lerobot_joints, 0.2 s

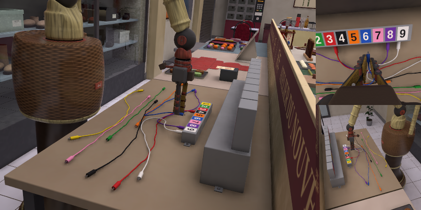R joints 4 32 37 88 0 23 -2, 579 -33 69, 0 0 -100, -3 -100 0, 11. Torso joints 348. Base. Camera 839 -1136 486, -28 90 -34, 94 32 7
{"j1.pos": 3.5, "j2.pos": 32.1, "j3.pos": 36.5, "j4.pos": 87.9, "j5.pos": -0.1, "j6.pos": 23.4, "j7.pos": -1.9, "grip.pos": 8, "t1.pos": 347.9, "forward.pos": 0.0, "left.pos": 0.0, "turn_left.pos": 0.0}

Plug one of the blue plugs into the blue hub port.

{"j1.pos": 3.3, "j2.pos": 34.7, "j3.pos": 36.8, "j4.pos": 85.9, "j5.pos": 0.8, "j6.pos": 22.2, "j7.pos": -4.0, "grip.pos": 0, "t1.pos": 347.9, "forward.pos": 0.1, "left.pos": 0.0, "turn_left.pos": 0.0}
